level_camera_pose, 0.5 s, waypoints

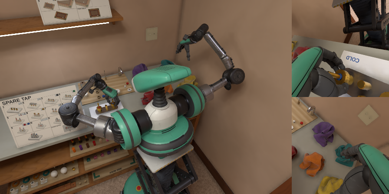R 251 533 1045, 0 100 0, -51 0 86, 96, tips 15 -12 123, 21 106 124, 4 106 125, -13 107 122, -28 104 102. L -239 839 890, 0 100 3, -96 -1 27, 27, tips 13 -25 124, 23 -67 124, 6 -69 124, -10 -43 56, -22 -42 51. Base. Camera 920, 0 66 75, 100 0 0
R563633511500600500449500586096t500500500i500500500m500500500r500500500l500500500 L440710473500600503404499527027t500500500i500500500m500500500r500500500l500500500 B500500500

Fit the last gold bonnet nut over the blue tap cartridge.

L440710472501600502426500568013t503473491i499506498m499517493l501501501
